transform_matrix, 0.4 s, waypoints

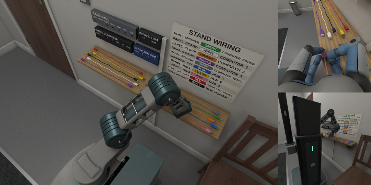R 133 -510 797, 80 -16 -57, -53 -62 -57, 18, tips 0 -13 157, 21 0 125, 0 24 156, -27 0 158. Base. Camera -240 56 1693, 36 -49 -80, -81 -59 0
matrix: 0.266 -0.532 0.804 0.133 -0.764 -0.625 -0.161 -0.510 0.588 -0.572 -0.572 0.797; gripper: 0.018; thumb: 0.000 -0.013 0.157; index: 0.021 0.000 0.125; middle: 0.000 0.024 0.156; ring: -0.027 0.000 0.158
base: 0.000 0.000 0.000

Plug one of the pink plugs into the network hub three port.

matrix: 0.263 -0.532 0.805 0.138 -0.769 -0.620 -0.158 -0.517 0.583 -0.577 -0.572 0.795; gripper: 0.033; thumb: 0.000 -0.014 0.157; middle: 0.000 0.038 0.160
